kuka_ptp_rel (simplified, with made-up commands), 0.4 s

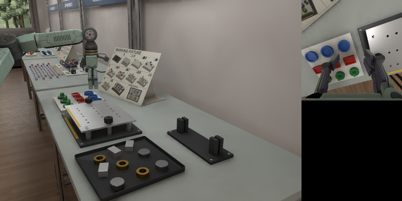R joints -63 113 84 88 66 96 2, 737 144 985, -1 0 -100, -49 -87 1, 68. Torso joints 614. Base. Camera 179 -1015 1305, 59 74 -31, 78 -63 0

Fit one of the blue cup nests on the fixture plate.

PTP_REL {A1 1.75, A2 -0.20, A3 3.43, A4 -5.03, A5 0.42, A6 -1.27, A7 -10.34}
